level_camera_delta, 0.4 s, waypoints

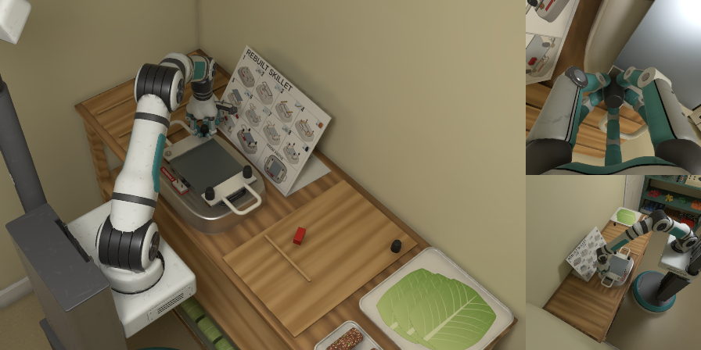R -132 1439 1446, 0 100 0, -96 0 -29, 25, tips 0 -20 146, 20 -7 146, 12 17 146, -12 16 146, -19 -6 146. Base. Camera 1556, 3 75 66, 100 -4 0

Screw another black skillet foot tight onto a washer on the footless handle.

R500501499501589501484t500517490i477508485m486480486r514480485l523507485 B500500500
